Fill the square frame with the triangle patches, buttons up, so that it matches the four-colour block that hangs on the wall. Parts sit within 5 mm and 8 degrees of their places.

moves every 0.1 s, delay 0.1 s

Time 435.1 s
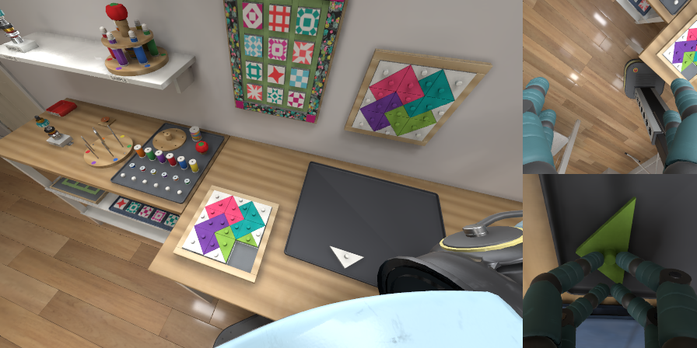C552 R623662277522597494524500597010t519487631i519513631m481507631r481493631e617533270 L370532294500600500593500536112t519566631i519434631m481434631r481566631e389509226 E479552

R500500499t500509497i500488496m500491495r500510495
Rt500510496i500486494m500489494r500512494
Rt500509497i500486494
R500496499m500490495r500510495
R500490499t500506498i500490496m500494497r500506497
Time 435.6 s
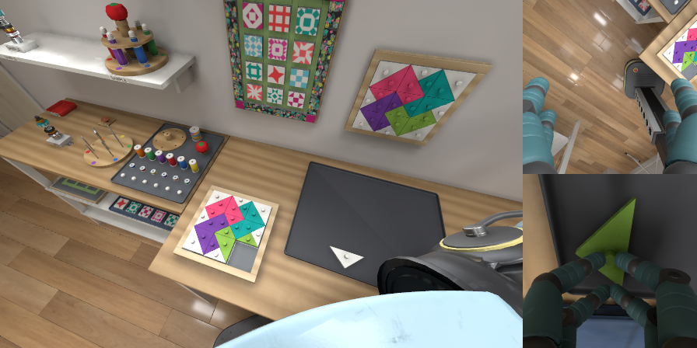C552 R623662277522597494524500597007t519489631i519512631m481506630r481494630e617533270 L370532294500600500593500536112t519566631i519434631m481434631r481566631e389509227 E479552

R495481499500504500500t500503499i500493498m500497499r500503499e497483491
R486474500500511500500
R471471502500520500500t500504499
R455473503500528500500i500492497m500496498r500504498
R439479506500533500500t500506498i500491497m500494498r500505498
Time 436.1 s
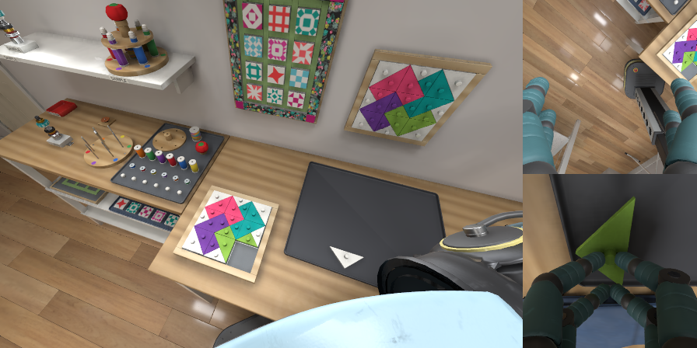C552 R615653278521597491541500591008t519488631i519512631m481507630r481494630e615526266 L370532294500600500593500536112t519566631i519434631m481434631r481566631e389509227 E479552

R427488508500537500500t500507497i500490496m500493497r500507497
R419494508500538501500i500488495m500492496r500508496
R416498509500538501500t500508497i500487495m500491496r500509496
R415499510500538501500t500508497i500486494m500490495r500510495
R414499511500538500500
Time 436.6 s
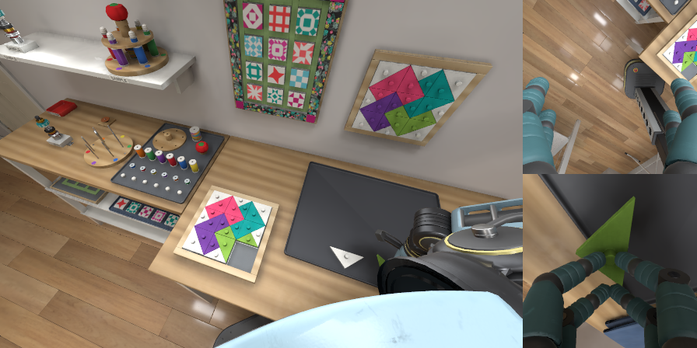C552 R580650282512597481584500555007t519489631i519512631m481506630r481494630e617536270 L370532294500600500593500535112t519566631i519434631m481434631r481566631e389509226 E479552

R413499511500538500500
R412499511500539500500
R413499512501539501500
R413499513501539501500
R413499513500539501500e464554546
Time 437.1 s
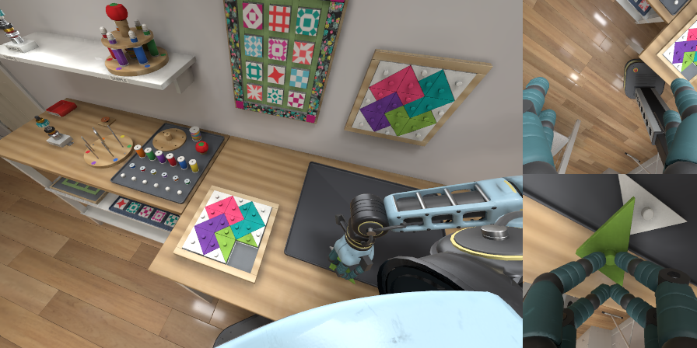C552 R549650286503597478600500510007t519489631i519512631m481506630r481494630e613559286 L370532294500600500593500535112t519566631i519434631m481434631r481566631e389509226 E479552

R412499513500539501500
R412499514500539501500
R412499514501538500500
R413499515501539500500
R413499515501539501500
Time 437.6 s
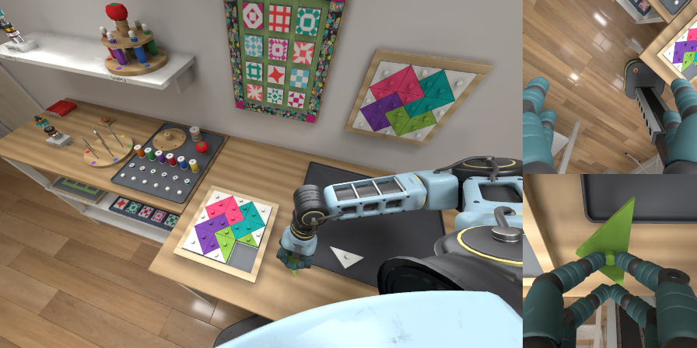C552 R510650293491598480588499453007t519489631i519512631m481506630r481494630e593579303 L370532293500600500593500535112t519566631i519434631m481434631r481566631e389509226 E479552

R416499515501539501500
R422499515500539501500
R435502513500536501500
R450507511501532502500
R468513507501524501500
